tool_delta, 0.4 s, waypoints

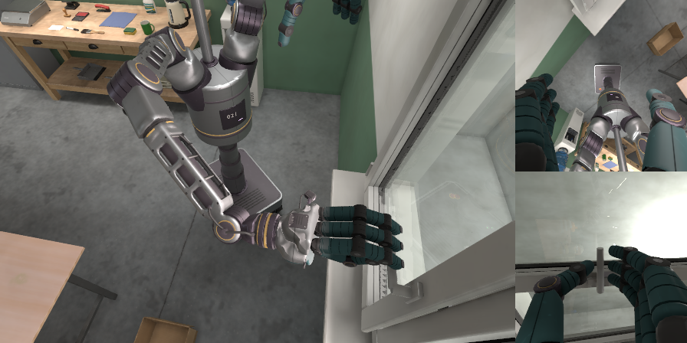R 248 595 200, 96 -13 -24, -12 -99 6, 30, tips 0 -31 232, 37 28 235, 0 28 235, -37 28 235. L 157 441 828, 0 100 0, -83 0 -56, 202, tips 0 120 232, 37 -117 234, 0 -117 234, -37 -117 234. Camera 2211, -3 82 57, 100 4 0

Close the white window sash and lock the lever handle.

R497501499500500500490t500505500i500495500m500495500r500495500 L499500500500500500500
